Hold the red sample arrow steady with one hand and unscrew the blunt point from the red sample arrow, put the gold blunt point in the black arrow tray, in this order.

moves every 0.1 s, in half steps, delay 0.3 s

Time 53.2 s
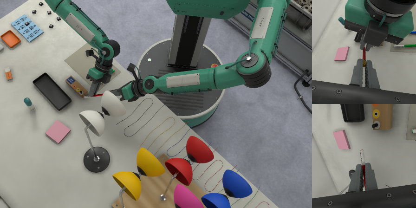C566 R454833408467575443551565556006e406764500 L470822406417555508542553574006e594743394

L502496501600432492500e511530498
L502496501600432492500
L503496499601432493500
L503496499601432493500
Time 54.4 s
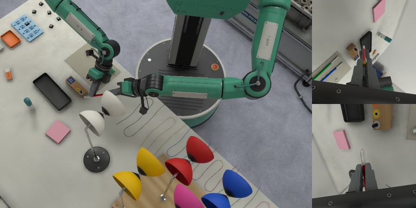C566 R454833408467575443551565556006e406764500 L470822406417555508446423465006e607778397

L502496501601430493500
L502496501601432493500
L502494501601432493500
L502496501601430493500
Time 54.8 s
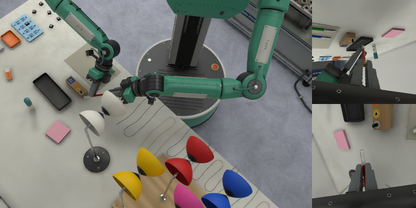C566 R454833408467575443551565556006e406764500 L470822406417556508476478405006e608793405

L502496501601430493500
L502496501601432493500
L502494501602432491500
L502494501602432491500
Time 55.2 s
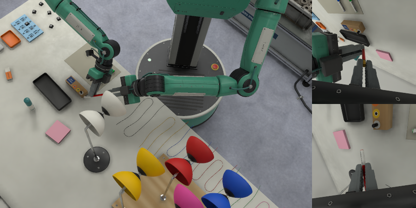C566 R454833408467575443551565556006e406764500 L470822406417555508524548416006e607806415

L503494502604432492500
L503496502603430494500e470534559
L502496501601432493500e479520537
L502494501602432491500e491504511
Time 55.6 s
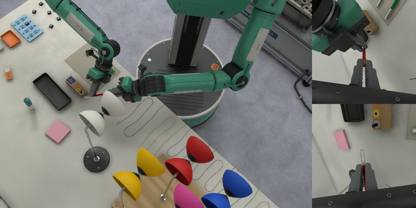C566 R454833408467575443552565556006e406764500 L470822405417555508554583489006e602816427

L503494499604432492500e499498497
L503494499603432494500e502498497
L503496502603432494500e501500498
L503494502604432492500e498502503
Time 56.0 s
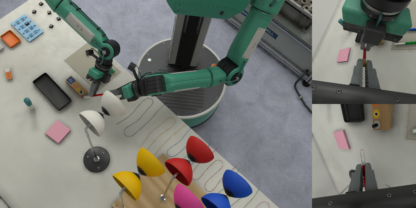C566 R454833408467575443552565556006e406764500 L470822406417556507544556570006e598821435

L503494502581446495500e496500502
L503494499542472498500
hold
L503496499
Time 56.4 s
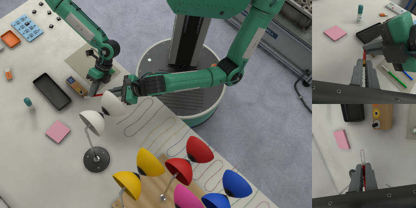C566 R454833408467575443552565556006e406764500 L470822406417555508502489599006e598821435

hold
L502498501500500500500
hold
hold
L503496502
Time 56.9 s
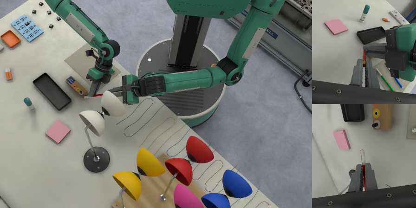C566 R454833408467575443552565556006e407764500 L470822406417555508495478598006e598821435

L502498501500500500500
hold
L502498501
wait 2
L503496502500500500514
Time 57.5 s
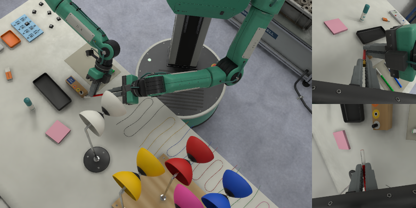C566 R454833408467575443552565556006e407764500 L470822406417556509495478597006e597820435

hold
L502498501
hold
L502498501476514504500
L503494502435538509500
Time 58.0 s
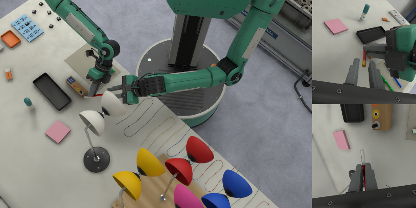C566 R454833408467575443551565556006e407764500 L470822406417556509495478597020e597820435

L504494500406558510500
L504498500398566509500
L503500502396568508500
L502500504395568509500e523448437
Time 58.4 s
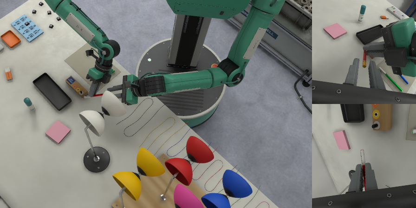C566 R453833408467575443551565556006e407764500 L470822406417555508508497600020e599819432

L503498502398568509500
L502498501398568509500
L502498501396568508500
L502498504398568509500
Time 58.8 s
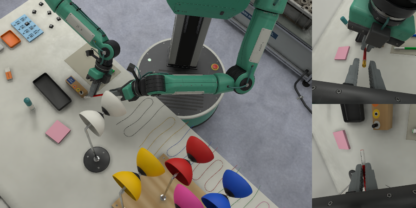C566 R454833408467575443551565556006e407764500 L470822406417555507547563561020e605810419

L503498502398568509500e507434452
L503498502396568510500
L502498501395568509500
L501498503396568508500
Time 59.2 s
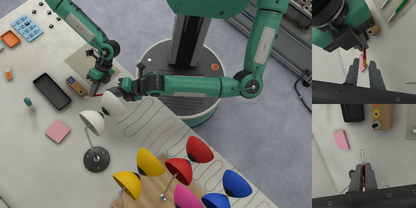C566 R454833408467575443551565556006e407764500 L470822406417555507552582478020e608799409

L501498503398568509500e489420465
L503498502398568509500
L503498502395568509500
L502498504398568509500
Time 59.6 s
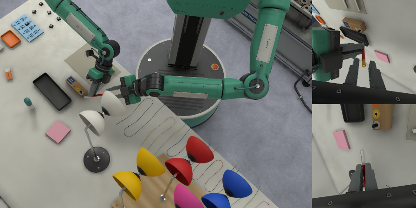C566 R454833408467575443551565556006e406764500 L470822405417555507519539410020e608785400

L502498504398568509500e464396482
L502498501398568509500
L503498502396568508500
L503498502398568509500
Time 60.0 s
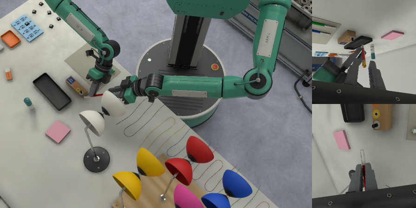C566 R454833408467575443551565556006e406764500 L470822406416554507471468410020e605768395

L504498505398568509500
L504498505398566509500
L504500505398566509500
L503500502398566509500
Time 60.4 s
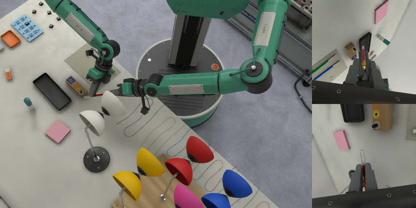C566 R453833408467575443551565556006e406764500 L470822405416554508446419477020e599751393

Re499500502 L501498503398568509500e488488504
L501498503398568509500
Re500502500 L501496503396568508500e493498503
L502498501395568509500
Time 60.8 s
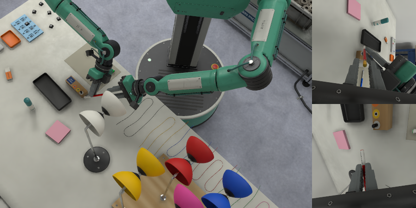C566 R454833408467575443551565556006e407764500 L470822406416554507461431561020e596746394

L501498503392570510500
L502498501392570510500
L502498504420552506500
L503498502460526503500
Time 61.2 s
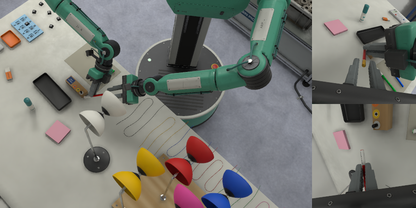C566 R454833408467575443551565556006e407764500 L470822406417555508504491600020e596745394

L503498502490506501500
hold
L502498501500500500500
L502498501500500500480
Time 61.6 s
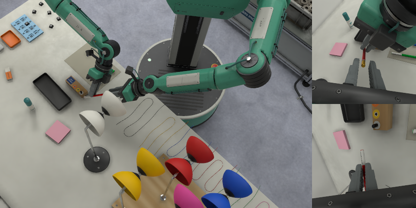C566 R454833408467575443551565556006e407764500 L470822406417555508537546581020e594743394

hold
hold
hold
L502496501522486499500
